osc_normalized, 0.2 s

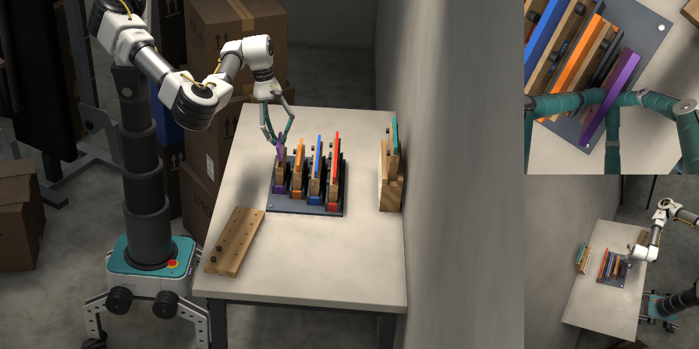R 476 -138 158, 21 -14 -97, -98 -4 -21, 4, tips 0 -13 199, 5 4 200, -5 4 199. Base. Camera 673 -2068 1381, -10 82 -57, 99 13 0

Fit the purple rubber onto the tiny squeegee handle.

[0.002, -0.004, -0.051, -0.012, 0.015, -0.013, 1.00, 0.000, 0.000, 0.000, 0.000, 0.000, 0.000, 0.000, 0.000, 0.000, 0.000, 0.000, 0.000]
